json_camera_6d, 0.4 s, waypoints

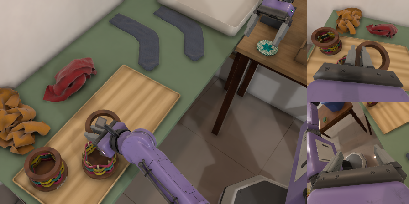R 355 -213 1030, -44 88 15, -69 -44 58, 94. L -185 94 948, -72 -9 69, 56 -66 50, 19. Camera 1796, 4 -58 -82
{"right": {"position": [0.355, -0.213, 1.030], "rotation": [-0.576, -0.158, -0.802, -0.686, -0.440, 0.580], "gripper": 0.094}, "left": {"position": [-0.185, 0.094, 0.948], "rotation": [-0.409, -0.746, -0.526, 0.565, -0.660, 0.496], "gripper": 0.019}}

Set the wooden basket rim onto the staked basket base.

{"right": {"position": [0.355, -0.213, 1.030], "rotation": [-0.577, -0.157, -0.802, -0.685, -0.441, 0.580], "gripper": 0.094}, "left": {"position": [-0.197, 0.152, 0.920], "rotation": [-0.410, -0.746, -0.525, 0.564, -0.660, 0.496], "gripper": 0.000}}
